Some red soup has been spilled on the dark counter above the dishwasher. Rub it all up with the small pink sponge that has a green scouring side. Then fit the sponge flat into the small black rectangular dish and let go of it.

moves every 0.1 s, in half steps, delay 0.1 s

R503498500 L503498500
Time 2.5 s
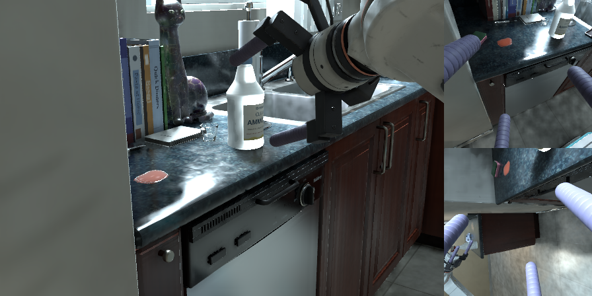C517 R588532530417550474496541591116e727491592 L516529411461538584581471551116e617558327

L495494514497498500500
L481486536493494500500
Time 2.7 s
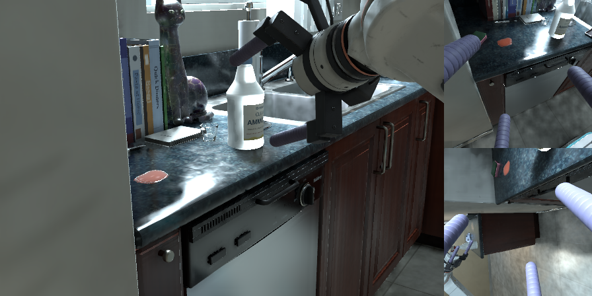C517 R588532530417550474496540591116e727491592 L515529412461539583581471551116e616558327

L464482556488492499500
L453482567486490499500
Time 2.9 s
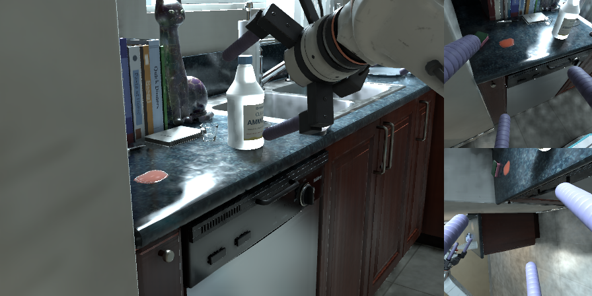C517 R588532530417550474496540591116e727491592 L512528416459541581580473554116e614556327

L446488574483486500500
L443492575480484500500
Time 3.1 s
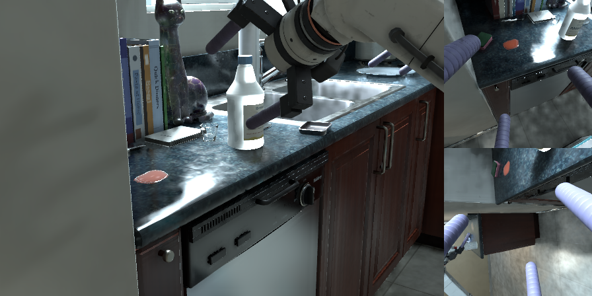C517 R588532530417550474496540591116e727491592 L506526423456546577577475558116e605549326

L441496571480484500500
L440502565480484500500
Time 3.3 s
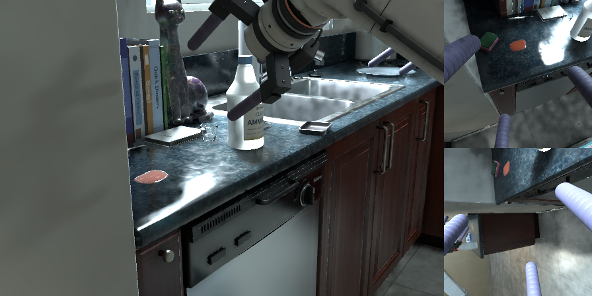C517 R588532530417550474496540591116e727491592 L498526433452554569573481566116e591536328

L439506562480484500500
L438510561477484501500
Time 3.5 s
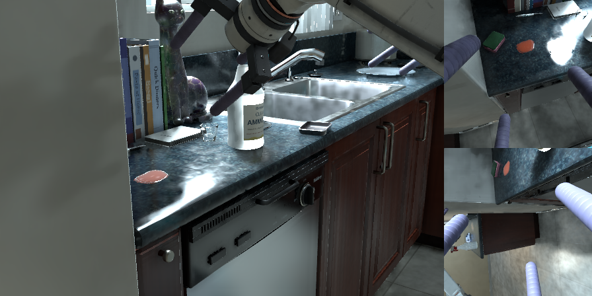C517 R588532530417550474496540591116e727491592 L491527440448559562569486571116e582527332

L436514560477484501500
L433520557478484499500
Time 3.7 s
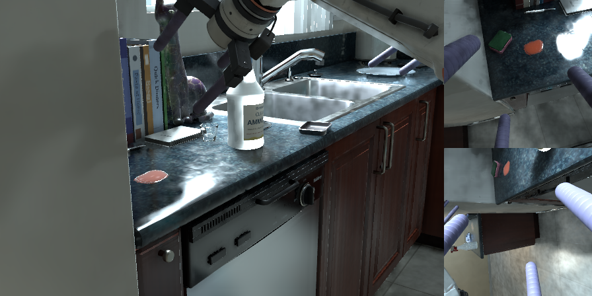C517 R588532530417550474496540591116e727491592 L483529447445564554565492576116e574518337

L434522553480484500500
L433526550479484502500
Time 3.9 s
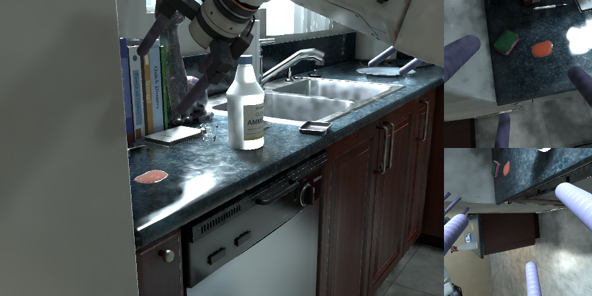C517 R588532530417550474496540591116e727491592 L475532453443569545560497580116e566509345

L432530549477484501500
L429536550477482501500
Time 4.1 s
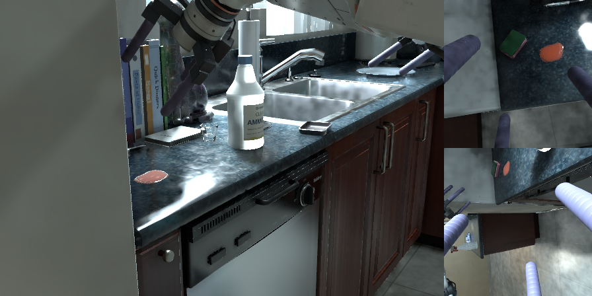C517 R588532530417550474496540591116e727491592 L468535459441572536556504583116e559502354

L428542547477482501500
L426544543477484501500
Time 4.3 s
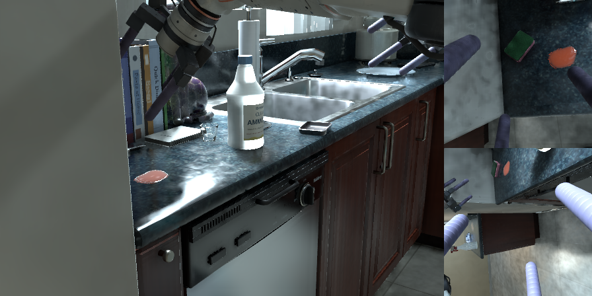C517 R588532530417550474496540591116e727491592 L459540464439575526550511586116e553496366

L426550540478484499500
L426554537478484499500
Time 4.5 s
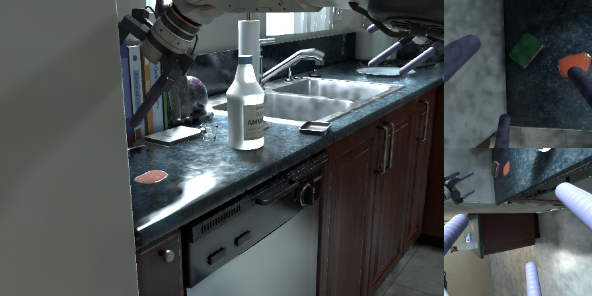C517 R588532530417550474496540591116e727491592 L451546469439578516545518587116e548493379

L429558532480486500500
L434558526483488503500
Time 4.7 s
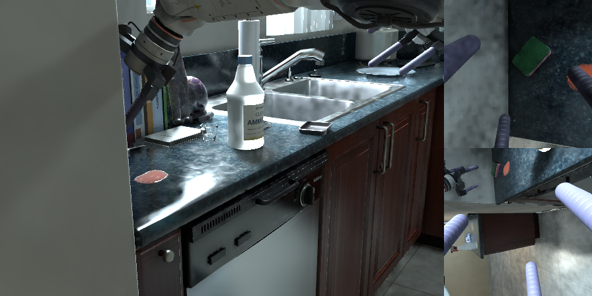C517 R588532530417550474496540591116e728491592 L443552473439579506541525588116e545493393

L441558519489490502500
L447556515492494501500
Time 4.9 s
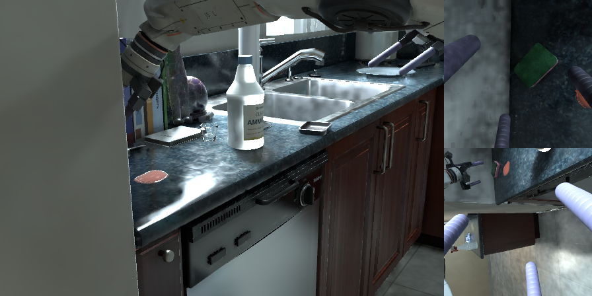C517 R588532530417550474496541591116e728491592 L436559475439579500538529588116e542496404

L458548506
L472538501
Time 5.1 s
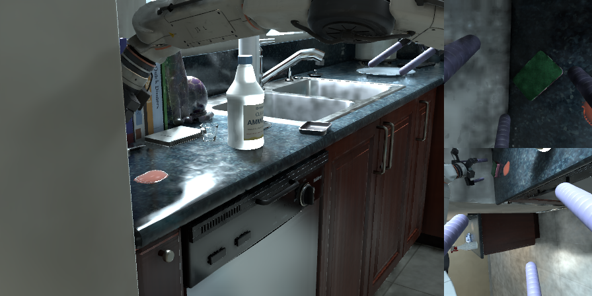C517 R588532530417550474496541591116e728491592 L431565477439579498537531588116e541500411

L487518498
L498504499
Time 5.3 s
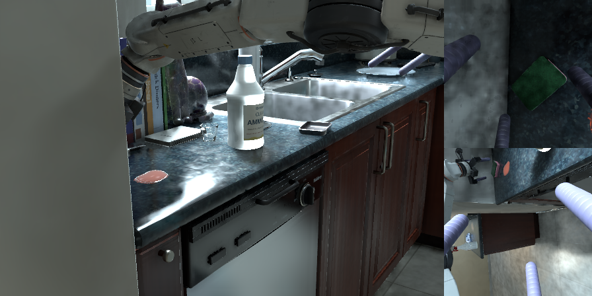C517 R588532530417550474496541591116e728491592 L429567477439579498537531588116e541502412

hold
hold
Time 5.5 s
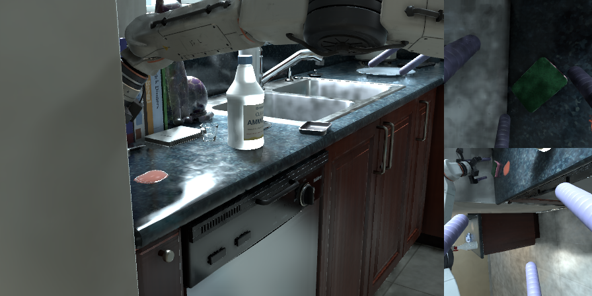C517 R588532530417550474496540591116e728491592 L429567477439579498537531588116e541502413

hold
hold
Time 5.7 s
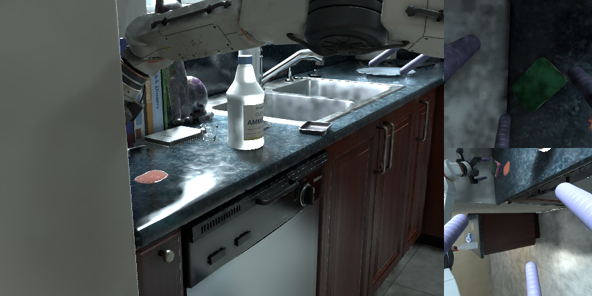C517 R588532530417550474496541591116e728491592 L429567477438579498537531588116e541502413

L502496497
hold
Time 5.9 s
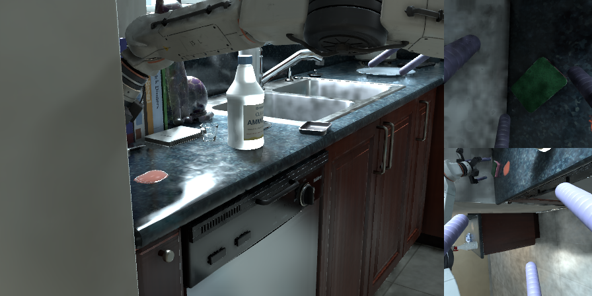C517 R588532530417550474496541591116e728491592 L429567477438579498537531588116e541502413

hold
hold
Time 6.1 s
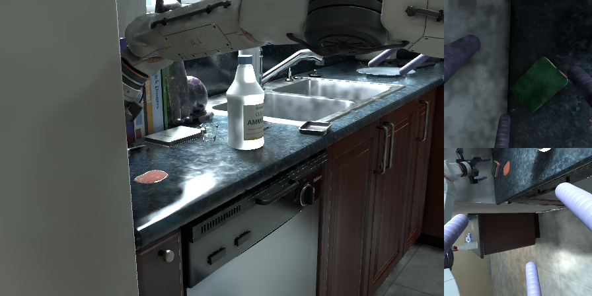C517 R588532530417550474496541591116e728491592 L429567476438579498537531588116e541502413

L494512498
L487528498
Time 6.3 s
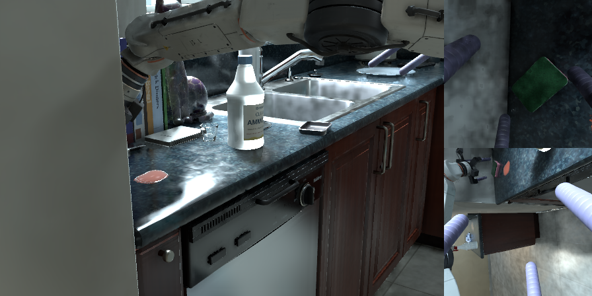C517 R588532530417550474496541591116e728491592 L428568476439579498537531588116e541503413

L486540499
L488542499
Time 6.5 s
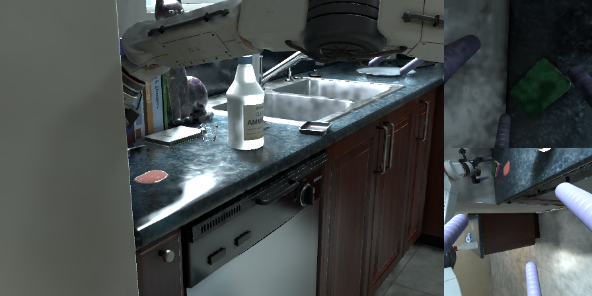C517 R588532530417550474496541591116e728491592 L426573476439579498537531588116e541506416

L496536499
L501526498502500501469
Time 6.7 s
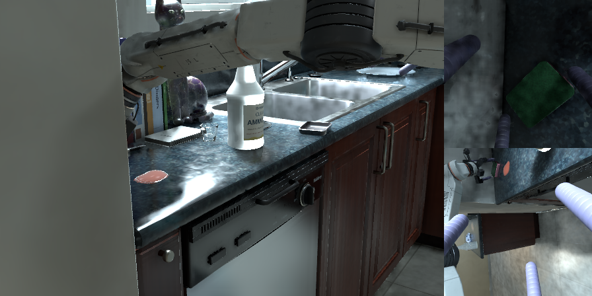C517 R588532530417550474496541591116e728491592 L425578476439579498537531588116e541509417

L506514499
L507504498
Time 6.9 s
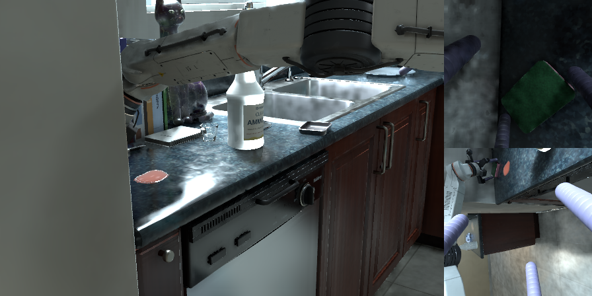C517 R588532530417550474496541591116e728491592 L425580476439579498536530588107e540510417

L506498499
hold
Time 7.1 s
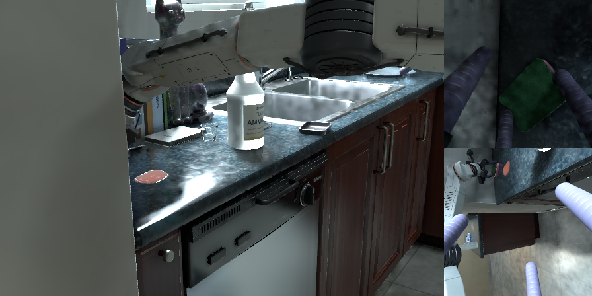C517 R588532530417550474496541591116e728491592 L426580476438579498536530588085e540510417

hold
hold
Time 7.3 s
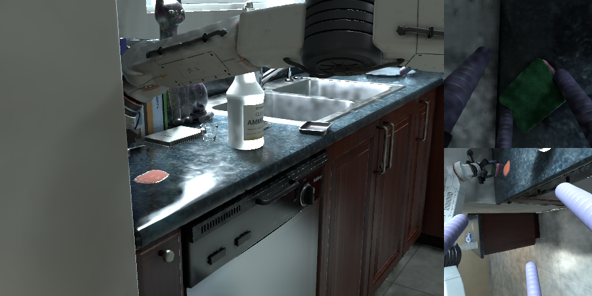C517 R588532530417550474496541591116e728491592 L425580476438579498536530588085e540510417

L513482502499504502500
L528468506499510502500
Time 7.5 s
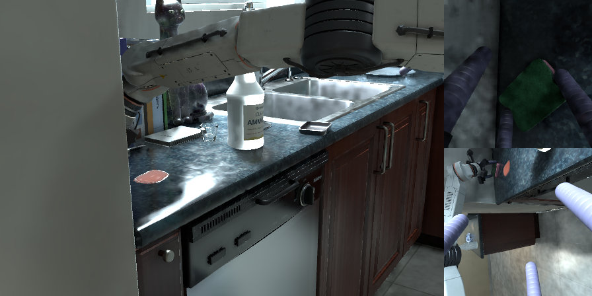C517 R588532530417550474496541591116e728491592 L426580476438579498537530588085e540510417

L547466507500516500500
L565474510501522498500
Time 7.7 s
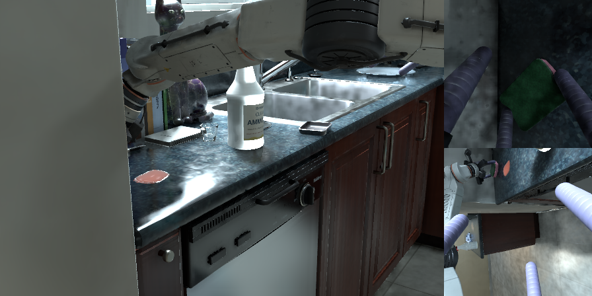C517 R588532530417550474496541591116e728491592 L431575478438578502542531585085e541505409

L578482515500526500500
L587488520498528499500
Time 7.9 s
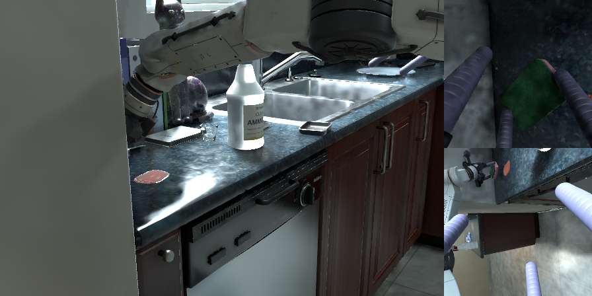C517 R588532530417550474496541591116e728491592 L437574479438578507548531582085e541503405

L595492523500532497500
L599494523501534498500
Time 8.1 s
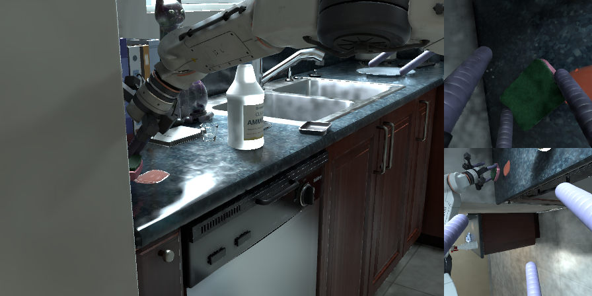C517 R588532530417550474496541591116e728491592 L447573482439578513557531576085e542500397

L596498521500530500500
L589500518498526499500
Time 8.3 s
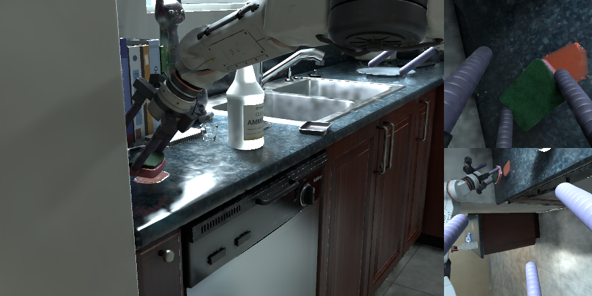C517 R588532530417550474496541591116e728491592 L460572485442578522568532567085e544499387

L573504516500518497500
L556508511501508498500
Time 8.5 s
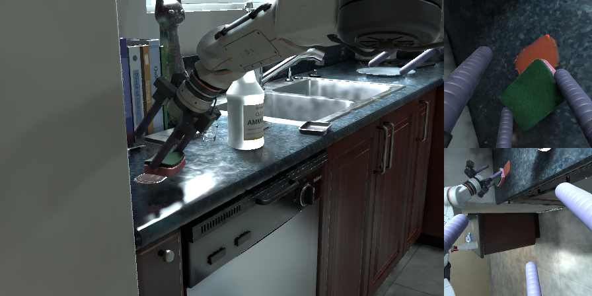C517 R588532530417550474496541591116e728491592 L468573487444578526573531561085e545499383

L535508506
hold
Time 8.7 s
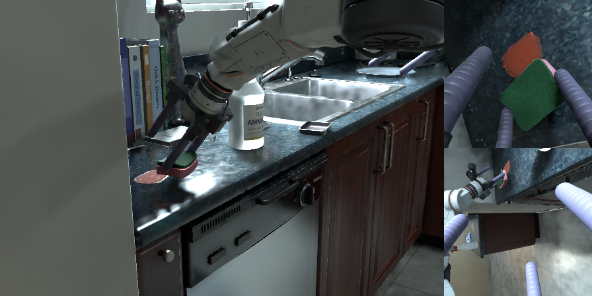C517 R588532530417550474496541591116e728491592 L472574487444578527573531561085e546499382

hold
L500514500
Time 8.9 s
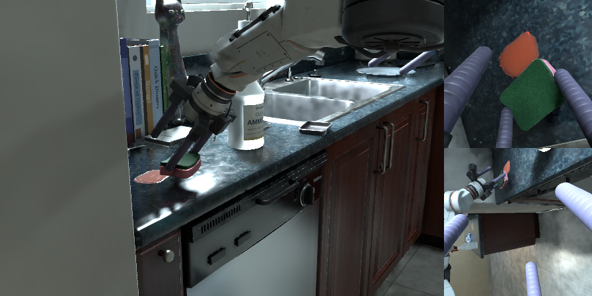C517 R588532530417550474496541591116e728491592 L472574487444578527573531561085e546499382

L497528500
L493534502
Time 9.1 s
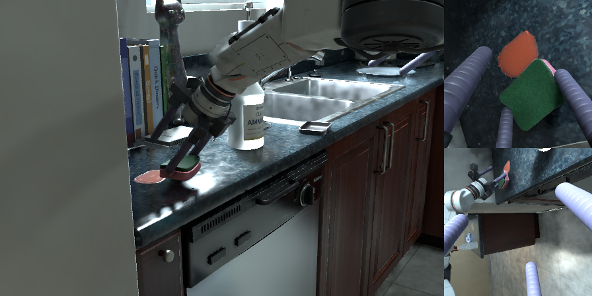C517 R588532530417550474496541591116e728491592 L472576488444579527573531561085e545499383

L486530505500502500500
L465518511
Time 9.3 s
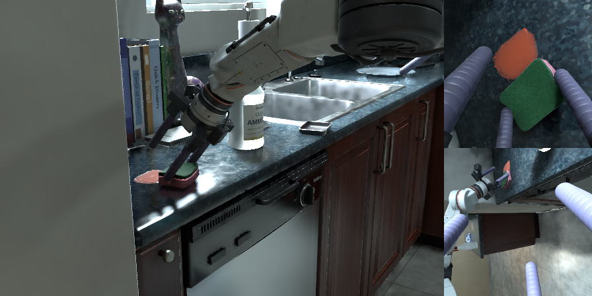C517 R588532530417550474496541591116e728491592 L471580488445579527573531561085e545501384

L440504521
L429502525
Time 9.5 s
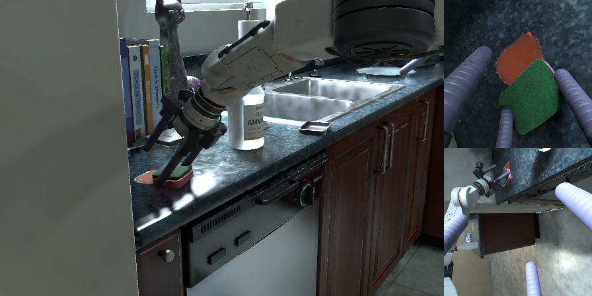C517 R588532530417550474496540591116e728491592 L464581490445579527574531560085e543502390

L427500526
L428498524
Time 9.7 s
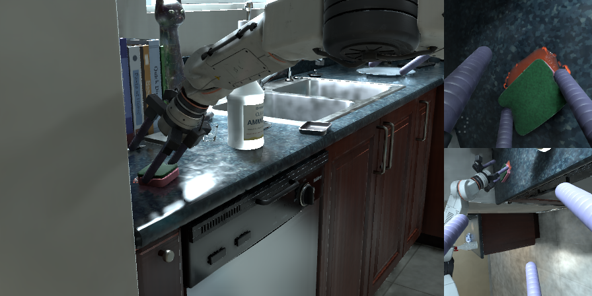C517 R588532530417550474496541591116e728491592 L455582493445579527574530560085e542503396

L437498525
L470498540
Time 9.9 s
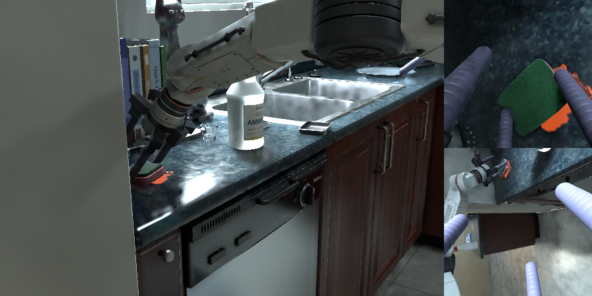C517 R588532530417550474496541591116e728491592 L448582496446579527574530560085e541505403

L508498550
L537498527
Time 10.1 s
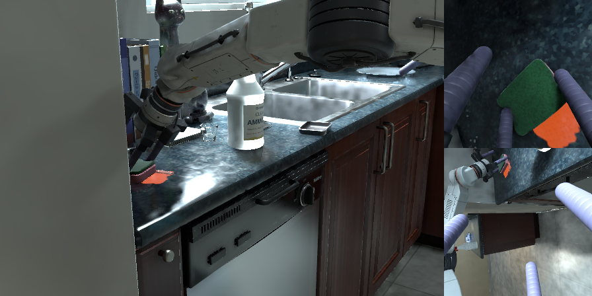C517 R588532530417550474496540591116e728491592 L448582501445579527574530560085e541506408

L553496499
L559498481
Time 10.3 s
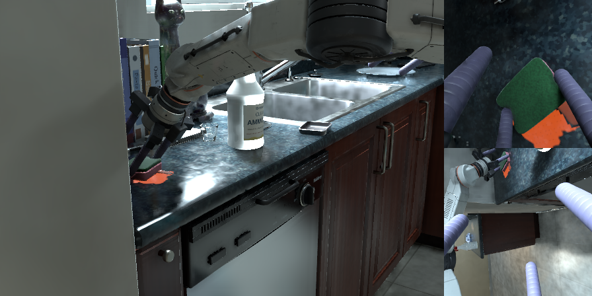C517 R588532531417550474496541591116e728491592 L451582502445579527574531560085e541505407

L559498477
L558500478
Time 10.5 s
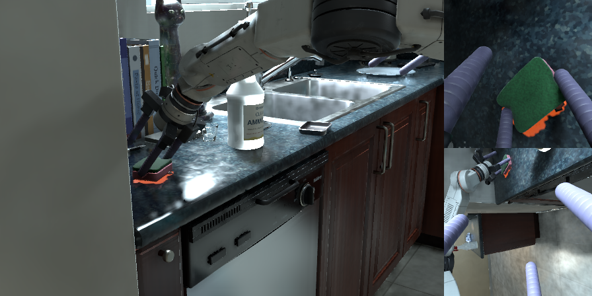C517 R588532530417550474496541591116e728491592 L459581500444578528574531560085e542502400

L556498481
L546488484
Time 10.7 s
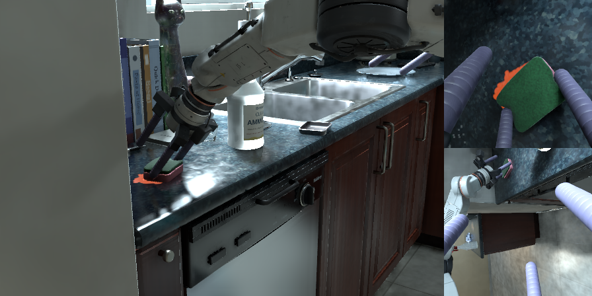C517 R588532530417550474496541591116e728491592 L465581498444578528574531560085e542501396

L535476486
L527460490
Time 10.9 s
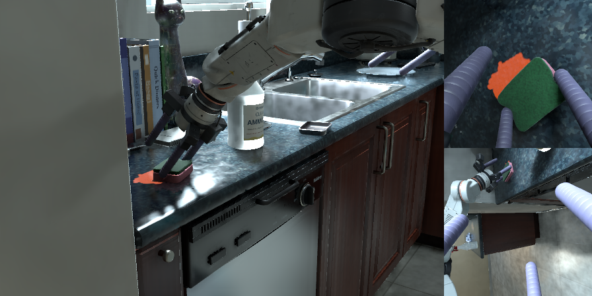C517 R588532530417550474496541591116e728491592 L469579496444578528574531560085e543499393

L522454491
L515454496
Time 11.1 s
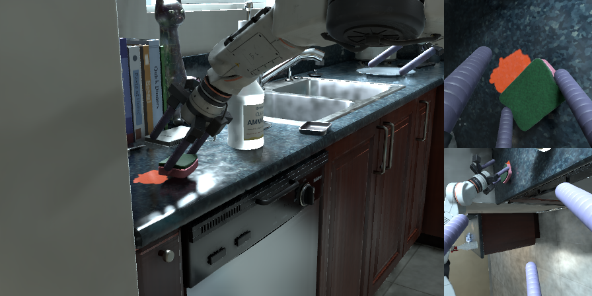C517 R588532530417550474496541591116e728491592 L471574495445579528574531560085e544497390

L510462497
L507476498
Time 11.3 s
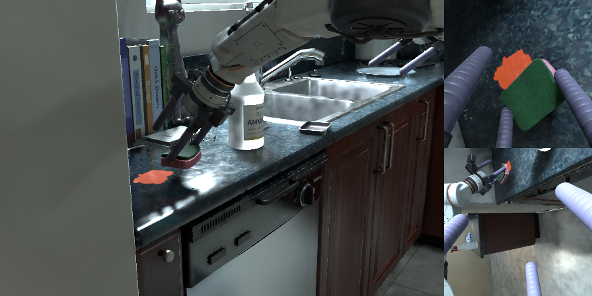C517 R588532530417550474496541591116e728491592 L472570495445579528574531560085e545495389

hold
hold
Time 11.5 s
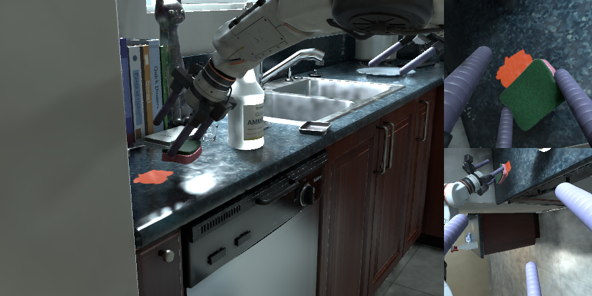C517 R588532530417550474496541591116e728491592 L473569495445579527574531560085e545495389

hold
R508496523 L520490500
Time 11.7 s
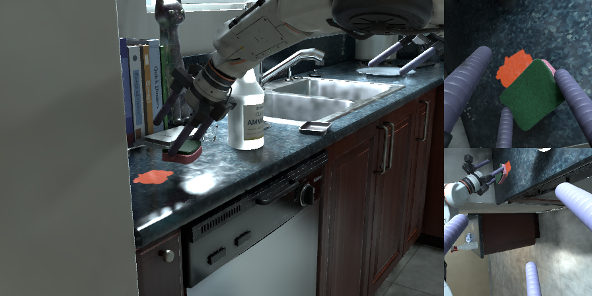C517 R588532530417550474496541591116e728491592 L473569495445579527574531560085e545495389

R514494548 L540482500
R525490568 L562480503
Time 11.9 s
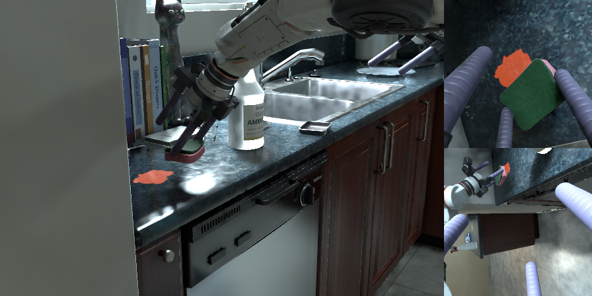C517 R589531536417550474496540591116e732494591 L476568495445579528574531560085e545494388

R534488579 L577484510
R540490587 L588490515500502500500
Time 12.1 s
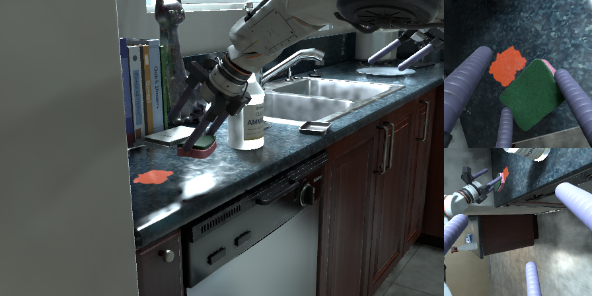C517 R592530544417550474496541591116e739500590 L485566496445578528574531560085e546492386

R545490590 L596492521
R552488591 L600494526498502499500
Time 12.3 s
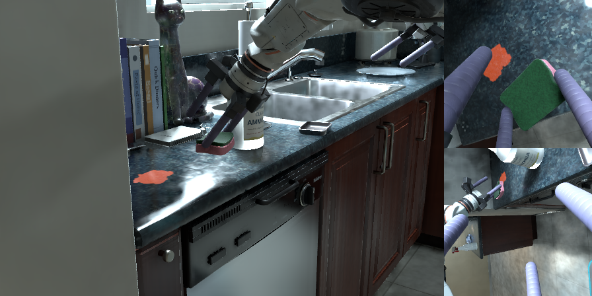C517 R597529554417549474496541591116e746507588 L495565499445578528574531560085e547490387

R558488587 L598494532
R562488585 L596494538500502500500
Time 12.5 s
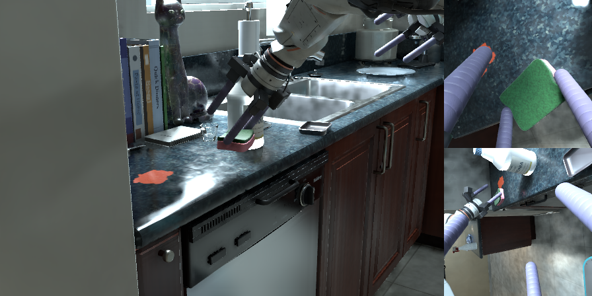C517 R602528562417549474496541591116e750511587 L503565501445579528575531559085e547489388

R562488581 L593494546500504500500
R564488579 L589496551e497486562
